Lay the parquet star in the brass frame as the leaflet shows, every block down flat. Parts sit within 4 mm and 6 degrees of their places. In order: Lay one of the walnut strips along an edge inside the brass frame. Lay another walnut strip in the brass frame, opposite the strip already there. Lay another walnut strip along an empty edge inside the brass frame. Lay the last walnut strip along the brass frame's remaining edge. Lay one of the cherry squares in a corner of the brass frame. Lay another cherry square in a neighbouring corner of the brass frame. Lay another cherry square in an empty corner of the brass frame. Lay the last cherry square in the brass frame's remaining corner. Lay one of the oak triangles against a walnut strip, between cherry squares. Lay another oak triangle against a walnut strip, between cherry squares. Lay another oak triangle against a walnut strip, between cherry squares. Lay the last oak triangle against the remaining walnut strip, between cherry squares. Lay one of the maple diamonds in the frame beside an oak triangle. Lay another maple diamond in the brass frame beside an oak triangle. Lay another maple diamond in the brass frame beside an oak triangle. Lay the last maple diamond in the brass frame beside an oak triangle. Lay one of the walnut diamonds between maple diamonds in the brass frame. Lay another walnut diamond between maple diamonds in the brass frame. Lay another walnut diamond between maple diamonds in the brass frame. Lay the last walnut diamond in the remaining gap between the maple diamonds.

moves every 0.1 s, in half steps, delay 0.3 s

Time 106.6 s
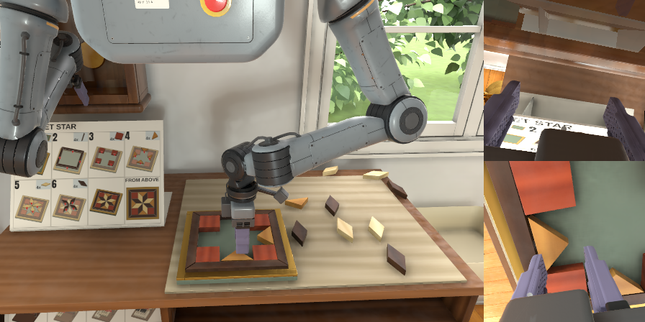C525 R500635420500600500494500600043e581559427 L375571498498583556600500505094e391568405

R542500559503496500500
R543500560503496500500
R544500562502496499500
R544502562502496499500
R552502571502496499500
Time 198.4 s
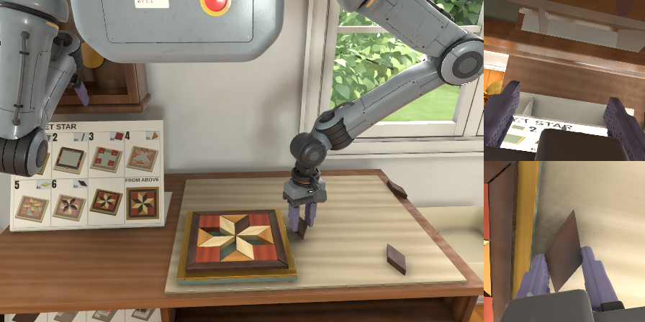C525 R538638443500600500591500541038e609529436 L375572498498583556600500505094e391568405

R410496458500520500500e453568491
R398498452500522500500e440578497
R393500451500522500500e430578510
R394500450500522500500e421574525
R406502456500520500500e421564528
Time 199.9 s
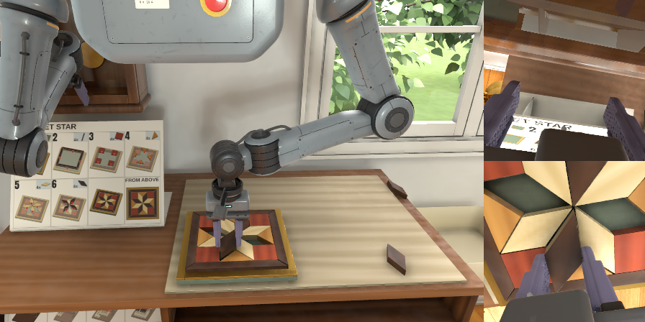C525 R491636420500600500600500506038e577561438 L375572498498583556600500505094e391568405

R498506501
R498510501500502500500
R500512500
R500512500
R498512501
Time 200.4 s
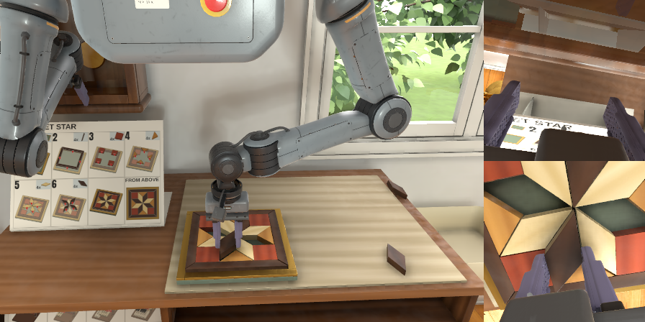C525 R490637420500600500600500504038e577561439 L375571498498583556600500505094e391568405

R500508500
hold
hold
R500500500
hold
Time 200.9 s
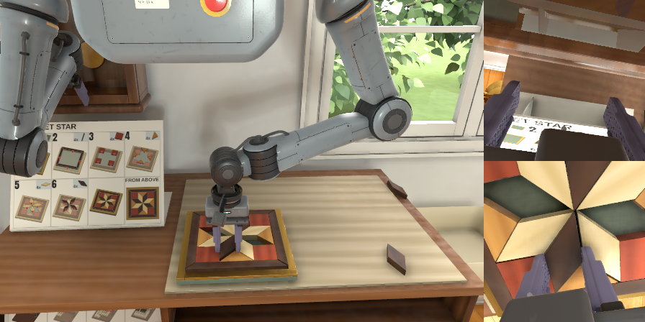C525 R490640420500600500600500504038e576562438 L375572498498583556600500505094e391568405

hold
R500500500500500500510
R500500500500500500506
hold
hold
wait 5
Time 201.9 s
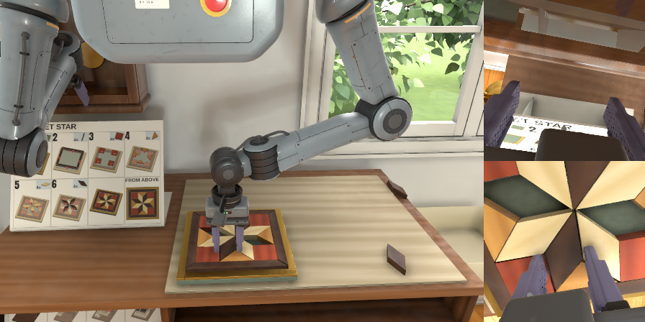C525 R491640420500600500600500504044e576562438 L375572498498583556600500505094e391568405

hold
R500492500
R502484499
R513482500500498500500
R528484501500496500509
R553486500500494500500
R576490498500492500500e551454551
R597494499500490500500e554440575
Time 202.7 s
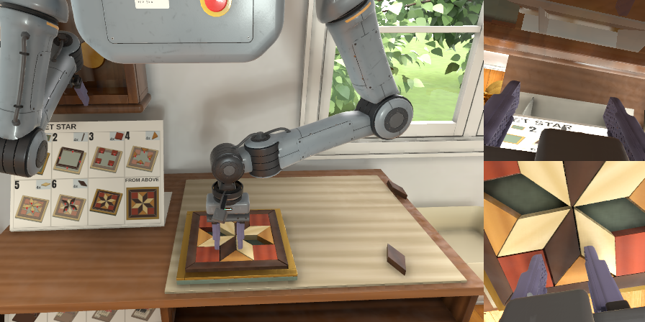C525 R492637420500600500600500505044e578561439 L375571498498583556600500505094e391568405

R608498501500488500500e550432583
R615500496500488500500e545428569
R614500494500488500500e555428523
R615500496499488498500e575424466
R615500496499488498500e584416429
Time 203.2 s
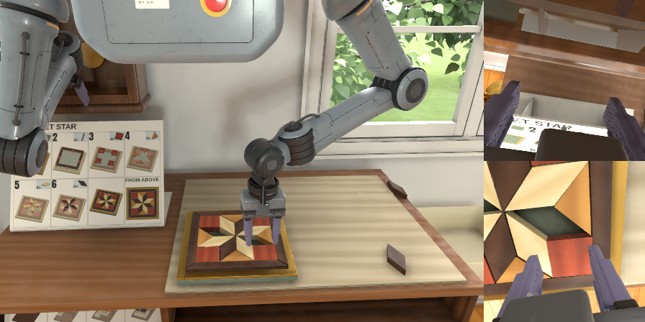C525 R514635420500600500599500513053e591547455 L375572498498583556600500505094e391568405

R615500496500486500500e577406416
R614502499503486500500e562404420
R614502499502488499500e546408435
R614500499500488500500e532414456
R614500499500488500500
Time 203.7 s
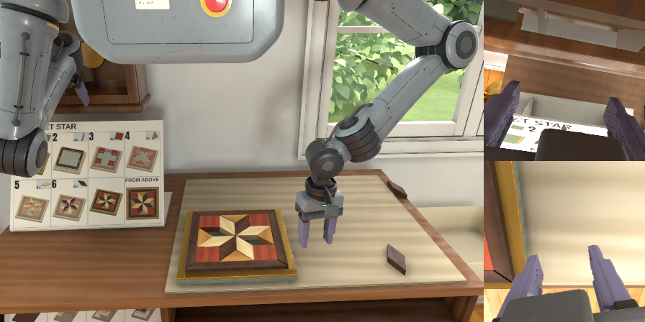C525 R545635419500600500597500525053e610524446 L375572498498583556600500505094e391568405

R613502500500488500500
R600510500500488500500
R584518499500490500500
R559524498500494500500
R537522499500496500500
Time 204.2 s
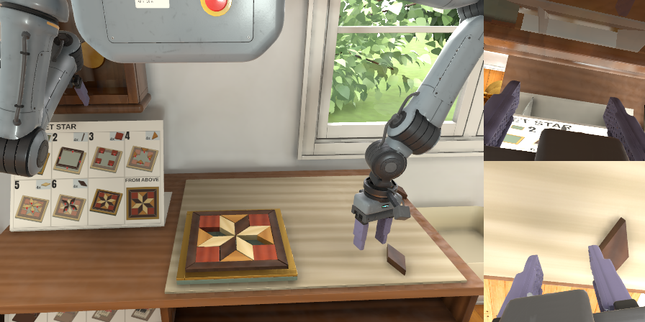C525 R577635419500600500593500536053e619502434 L375572498498583556600500505094e391568405

R517514500
hold
hold
hold
R499510498499500498500
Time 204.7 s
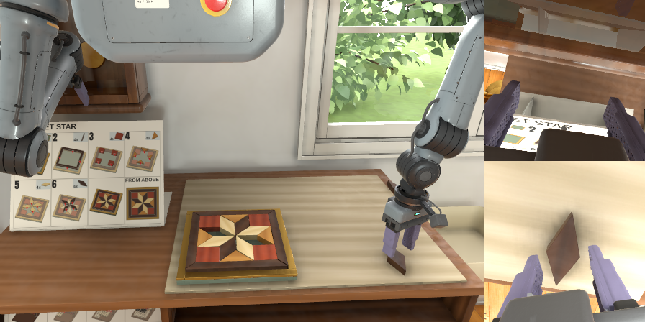C525 R592640418500600501591500542053e619500434 L375572498498583556600500505094e391568405

R498520497
R497522500
R499518498
R500512500
R500506500
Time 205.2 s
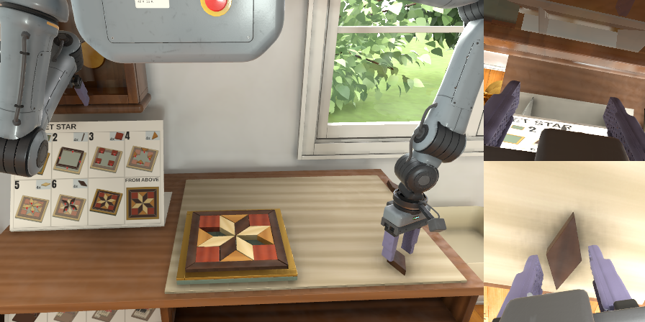C525 R592643418500600500591500542053e619503434 L375572498498583556600500505094e391568405

R500502500
hold
R502500499500500500477
hold
R500500500
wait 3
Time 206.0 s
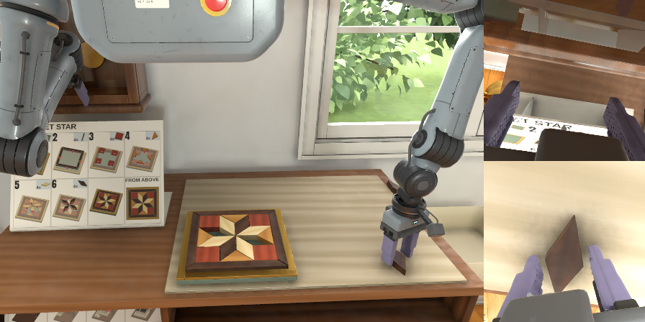C525 R592645418500600500591500542053e618506435 L375572498498583556600500505094e391568405

hold
hold
R500478500500500500490
R497458500500498500500
R487456502500494500500
R468464504500488500500
